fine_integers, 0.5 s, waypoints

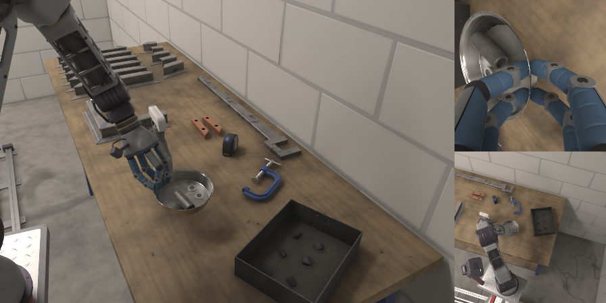R 612 236 1016, 31 -41 -85, -66 55 -51, 0, tips 17 -6 146, 18 6 146, -18 6 146, -18 -7 146. Base. Camera 504 -559 1623, 29 78 -55, 94 -34 0
61178,23642,101609,-11923,26585,-7950,0,1725,-601,14649,1842,637,14631,-1842,554,14562,-1842,-717,14640,0,0,0

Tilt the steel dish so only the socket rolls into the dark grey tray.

66806,16716,104048,-14762,24350,-7665,0,1826,2411,12667,1842,-3459,11546,-1842,-3146,11862,-1842,3283,11440,0,9,1
